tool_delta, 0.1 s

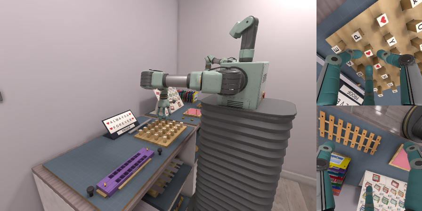R 514 213 1547, 0 100 0, -64 0 -76, 142, tips 0 -82 147, 71 41 147, -71 41 147. L 34 396 1021, 0 100 0, 84 0 -54, 36, tips 0 26 147, 22 -13 146, -22 -13 147. Base. Camera 492, -1 28 96, 100 2 0

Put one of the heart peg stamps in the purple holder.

R500500500t500500500i500500500m500500500 L499499513500500501501t500500500i500500500m500500500 B500500500
